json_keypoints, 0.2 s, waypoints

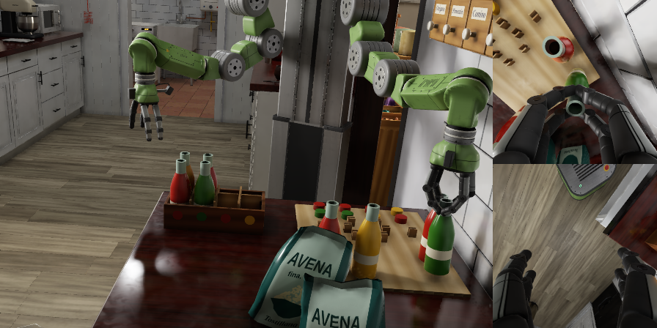R 419 -348 165, 0 0 -100, 49 87 0, 126, tips 18 -74 147, 18 74 147, -18 74 147, -18 -74 147. L 527 558 182, 0 0 -100, 19 98 0, 0, tips 19 6 145, 18 -4 145, -18 -4 145, -18 5 145. Base. Camera 1609 632 604, -84 -43 -33, -48 88 6
{"right": {"points": [418.7, -347.7, 285.1, 382.9, -411.8, 165.3, 454.6, -284.5, 164.9], "thumb": [18.4, -73.8, 146.7], "index": [18.4, 73.7, 146.7], "middle": [-18.4, 73.7, 146.7], "ring": [-18.4, -73.7, 146.7]}, "left": {"points": [527.1, 557.9, 302.2, 529.3, 568.0, 182.2, 525.5, 548.4, 182.1], "thumb": [19.0, 5.7, 145.1], "index": [18.4, -3.9, 144.9], "middle": [-18.4, -4.4, 144.9], "ring": [-18.4, 5.2, 145.5]}, "base": [0.0, 0.0, 0.000]}

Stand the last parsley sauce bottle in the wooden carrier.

{"right": {"points": [418.4, -348.8, 284.9, 382.7, -412.5, 165.0, 454.3, -285.2, 164.9], "index": [18.4, 73.6, 146.7], "middle": [-18.4, 73.6, 146.7]}, "left": {"points": [525.8, 516.3, 319.7, 528.6, 526.1, 199.7, 523.4, 506.8, 199.7], "thumb": [18.0, -23.3, 124.6], "index": [18.4, 36.1, 111.9], "middle": [-18.4, 35.6, 111.9], "ring": [-18.4, -35.8, 111.5]}}
